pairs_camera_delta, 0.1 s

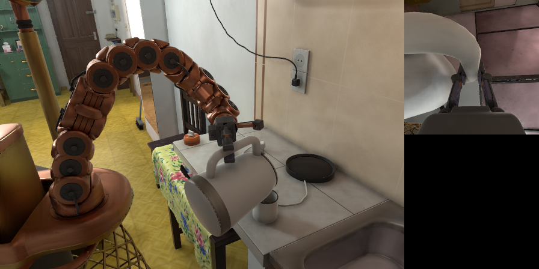R 64 43 665, -1 47 -88, -13 -87 -47, 21. Camera 1489, -6 -90 -43

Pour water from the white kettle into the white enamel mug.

position x=+2 y=-3 z=+0 rotation rx=-1.0 ry=-0.2 rz=+0.6 grip=-21
